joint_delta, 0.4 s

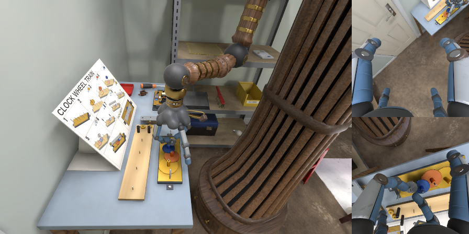R joints 7 5 -34 95 3 -99 19, 525 -34 51, 0 0 -100, 99 15 0, 21, tips 0 -20 162, 124 0 173, 0 20 162, -130 0 170. L joints 101 50 -46 132 83 -115 86, 427 566 582, 49 -16 -86, -27 -96 2, 195, tips 0 110 179, 110 0 179, 0 -110 179, -110 0 179. Torso joints 575. Camera 720 447 575, -31 -73 -61, -94 35 6

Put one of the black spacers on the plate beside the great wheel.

R494512504568508422507504t500498500i520500486m500502500r486500489
